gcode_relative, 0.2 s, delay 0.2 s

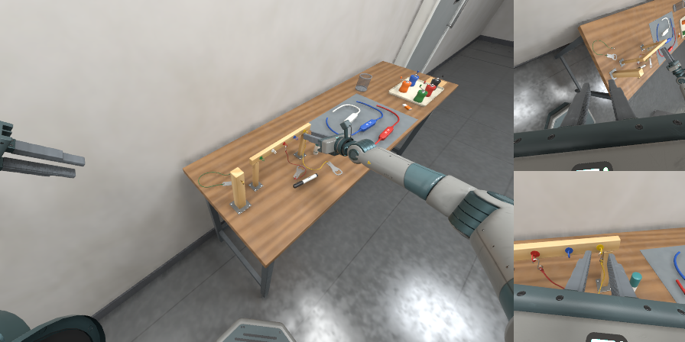R 871 -151 172, 75 54 -39, 54 -83 -11, 32. L 434 490 377, 46 -45 -77, 34 -71 62, 36. Base. Camera 133 9 755, 66 6 -75, 10 -100 0

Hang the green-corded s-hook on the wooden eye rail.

T1 G91 G1 X-10.5 Y-13.2 Z17.3 A-2.4 B3.4 C-0.1 S32.4
